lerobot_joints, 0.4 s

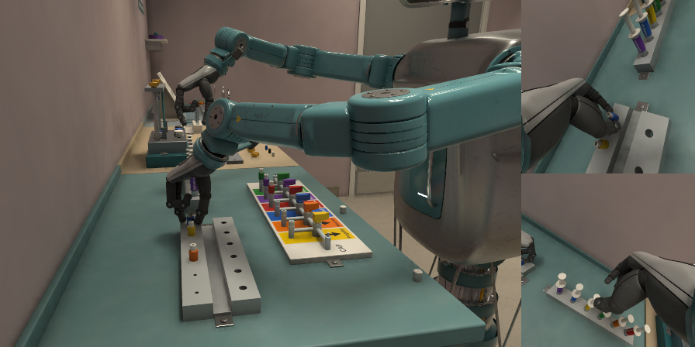R joints 107 45 -86 87 81 -63 45, 632 -195 194, -2 24 -97, 100 10 0, 21, tips 15 22 124, 15 72 125, 6 44 74. L joints 91 24 -87 79 64 -54 31, 634 65 41, 0 0 -100, -87 49 0, 10, tips 15 -29 124, 15 -64 125, 7 -43 74. Torso joints 251. Base. Camera 573 833 335, -10 -96 -26, -99 10 0
{"right_j1.pos": 107.5, "right_j2.pos": 44.8, "right_j3.pos": -86.0, "right_j4.pos": 87.4, "right_j5.pos": 80.9, "right_j6.pos": -62.7, "right_j7.pos": 44.6, "right_grip.pos": 22, "right_thumb_x.pos": 15.4, "right_thumb_y.pos": 21.9, "right_thumb_z.pos": 124.5, "right_index_x.pos": 15.3, "right_index_y.pos": 72.2, "right_index_z.pos": 125.4, "right_middle_x.pos": 6.0, "right_middle_y.pos": 43.7, "right_middle_z.pos": 74.5, "left_j1.pos": 90.9, "left_j2.pos": 24.4, "left_j3.pos": -87.5, "left_j4.pos": 78.7, "left_j5.pos": 64.1, "left_j6.pos": -54.0, "left_j7.pos": 31.0, "left_grip.pos": 10, "left_thumb_x.pos": 15.4, "left_thumb_y.pos": -28.6, "left_thumb_z.pos": 124.0, "left_index_x.pos": 15.3, "left_index_y.pos": -63.7, "left_index_z.pos": 125.4, "left_middle_x.pos": 6.5, "left_middle_y.pos": -43.3, "left_middle_z.pos": 74.0, "t1.pos": 251.1, "forward.pos": 0.0, "left.pos": 0.0, "turn_left.pos": 0.0}

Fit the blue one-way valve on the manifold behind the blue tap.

{"right_j1.pos": 107.5, "right_j2.pos": 44.8, "right_j3.pos": -86.0, "right_j4.pos": 87.3, "right_j5.pos": 80.9, "right_j6.pos": -62.7, "right_j7.pos": 44.6, "right_grip.pos": 22, "right_thumb_x.pos": 15.5, "right_thumb_y.pos": 21.5, "right_thumb_z.pos": 124.5, "right_index_x.pos": 15.0, "right_index_y.pos": 72.5, "right_index_z.pos": 125.4, "right_middle_x.pos": 5.9, "right_middle_y.pos": 43.7, "right_middle_z.pos": 74.6, "left_j1.pos": 90.9, "left_j2.pos": 24.4, "left_j3.pos": -87.5, "left_j4.pos": 78.6, "left_j5.pos": 64.1, "left_j6.pos": -54.0, "left_j7.pos": 30.9, "left_grip.pos": 2, "left_thumb_x.pos": 15.2, "left_thumb_y.pos": -33.5, "left_thumb_z.pos": 124.0, "left_index_x.pos": 16.5, "left_index_y.pos": -55.5, "left_index_z.pos": 125.5, "left_middle_x.pos": 6.5, "left_middle_y.pos": -43.4, "left_middle_z.pos": 73.7, "t1.pos": 251.1, "forward.pos": 0.0, "left.pos": -0.2, "turn_left.pos": 0.0}
